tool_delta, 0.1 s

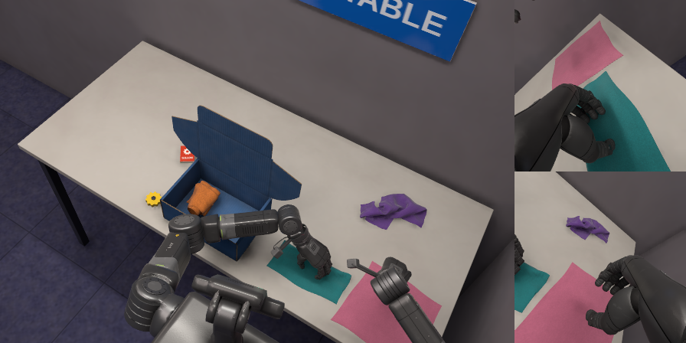R 403 1310 589, 0 100 0, 53 0 85, 40, tips 15 19 124, 21 74 125, 4 74 125, -12 75 122, -28 77 109. L 231 1480 701, 1 100 -1, -85 1 53, 42, tips 15 -18 124, 21 -75 125, 4 -75 125, -13 -75 122, -28 -78 109. Base. Camera 2297, 3 81 59, 100 -4 0

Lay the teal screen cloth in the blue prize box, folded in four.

R500500500500500500500t500500500i500500500m500500500r500500500l500500500 L500500504500500500501t500500500i500500500m500500500r500500500l500500500 B500500500
